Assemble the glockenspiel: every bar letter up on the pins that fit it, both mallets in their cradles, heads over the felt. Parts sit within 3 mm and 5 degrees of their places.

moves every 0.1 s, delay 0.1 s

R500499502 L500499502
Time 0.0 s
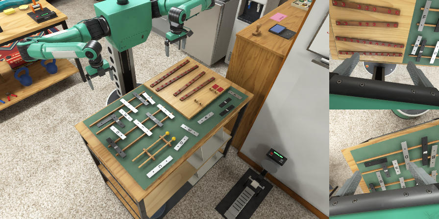C549 R412706477501600500578499563110e323666497 L515689526499600500422499438110e562648604

B501502504
B504508514
B507517528
B511525541
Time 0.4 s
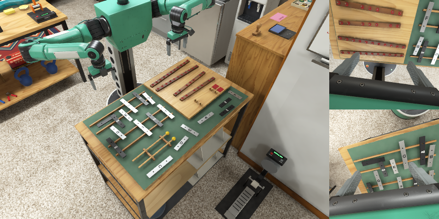C549 R418707477501600500576499565110e327666496 L518689529500600500423500436110e563648607

B514532553
R502498502 B516538563
B516542570
B517545575
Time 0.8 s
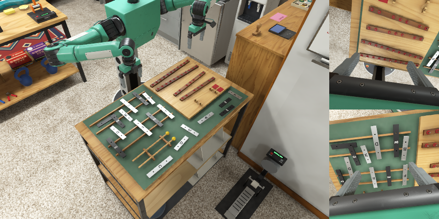C549 R452706482500600500567499575110e361665487 L545690547499600500433499426110e578648633

B518546576
B518545575
B517542570
B515537562
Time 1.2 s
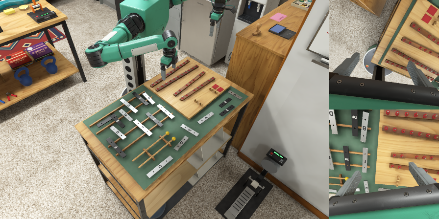C549 R509706502500600500546500589110e413666484 L583689588499600499453499412110e593648674

B513531553
B510524541
B507516528
B504508513
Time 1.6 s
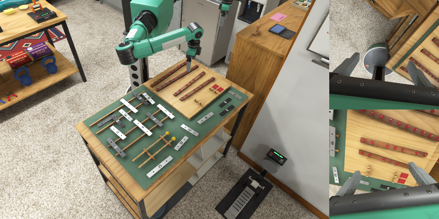C549 R538706520500600500533500594110e449666489 L599689615499600499466499406110e597648704

hold
hold
hold
hold
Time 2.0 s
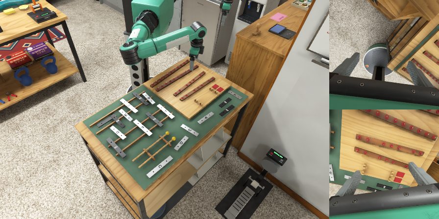C549 R541706521500600501532499595110e455666491 L600689617499600499467499405110e598648709

hold
R506504499500509500460
R512510494500518500460
R519516489500523500460
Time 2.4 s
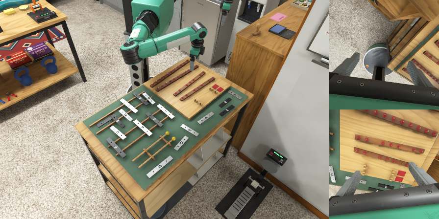C549 R543708520500600501540499592099e455666490 L601689618499600499468499405110e598648709

R523519487499524500460
R525521487499526499464
R525521488499529499500e522494501
R525521487499532499500e523492502
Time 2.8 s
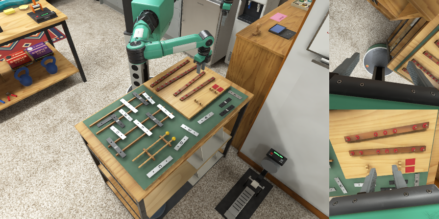C549 R551715515500600500567500574036e462665490 L601689617499600499467499405110e598648709

R525521487499535499500
R525521487500537499500
R525520487500537499500
R526521487499538499500
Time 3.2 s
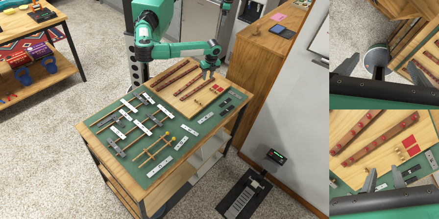C549 R564725508500600500596500526034e472663491 L601689617499600499467499405110e598648709

R526521487499537500500e530498505
R525520487500535500500e531498506
R526519487499534499500
R526519487499531499500
